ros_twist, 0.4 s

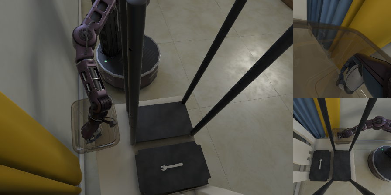R 343 -704 472, 18 0 -98, -29 -96 -5, 0, tips 15 31 90, 16 46 92, 5 37 57, -8 35 50, -18 34 45. Camera 602 -785 1234, -22 45 -86, 83 55 8

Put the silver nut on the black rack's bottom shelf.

twist: {linear: {x: -0.003, y: 0.003, z: 0.031}, angular: {x: -0.02, y: 0.01, z: 0.02}}
gripper: {position: 0.000}
thumb: {thumb_x: 0.000, thumb_y: 0.000, thumb_z: 0.000}
index: {index_x: 0.000, index_y: 0.000, index_z: 0.000}
middle: {middle_x: 0.000, middle_y: 0.000, middle_z: 0.000}
ring: {ring_x: 0.000, ring_y: 0.000, ring_z: 0.000}
little: {little_x: 0.000, little_y: 0.000, little_z: 0.000}
